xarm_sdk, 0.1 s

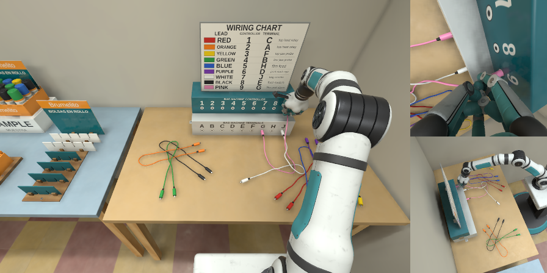R 753 -214 977, 33 0 -95, 29 -95 10, 10, tips 0 23 107, 10 -4 149, 4 8 148, 3 -5 127, 22 9 82. Base. Head 0 45. Camera 26 186 1557, 71 0 -71, 0 -100 0
arm.set_servo_cartesian([753.4, -213.6, 977.3, 174.0, -18.1, 18.7])
arm.set_gripper_position(51)
arm.move_thumb(0.0, 23.2, 106.7)
arm.move_index(9.5, -4.4, 149.0)
arm.move_middle(3.7, 7.8, 148.1)
arm.move_ring(3.5, -5.5, 127.1)
arm.move_little(22.3, 9.4, 82.1)
base.move(0.0, 0.0, 0.0)
head.move(0.1, 45.0)

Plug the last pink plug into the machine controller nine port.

arm.set_servo_cartesian([751.9, -213.8, 978.1, 174.0, -18.1, 18.7])
arm.set_gripper_position(120)
arm.move_thumb(0.0, 27.2, 98.7)
arm.move_index(15.5, -6.4, 150.0)
arm.move_middle(7.7, 12.7, 149.1)
arm.move_ring(9.4, -13.0, 115.3)
arm.move_little(20.1, 6.8, 93.4)
base.move(0.1, 0.0, 0.0)
